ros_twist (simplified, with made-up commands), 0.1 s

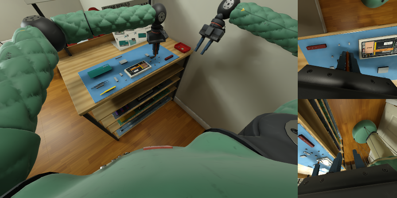R 614 -456 157, -21 45 -87, -91 -41 1, 34. L 751 -223 101, -1 1 -100, -6 100 1, 12. Base. Camera 131 -23 497, 53 -13 -83, -24 -97 0

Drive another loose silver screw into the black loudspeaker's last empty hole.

right_twist: {linear: {x: 0.000, y: 0.000, z: 0.000}, angular: {x: 0.00, y: 0.00, z: 0.00}}
right_gripper: {position: 0.034}
left_twist: {linear: {x: 0.067, y: -0.218, z: 0.001}, angular: {x: -0.08, y: 0.01, z: 1.48}}
left_gripper: {position: 0.000}
cmd_vel: {linear: {x: 0.000, y: 0.000}, angular: {z: 0.00}}
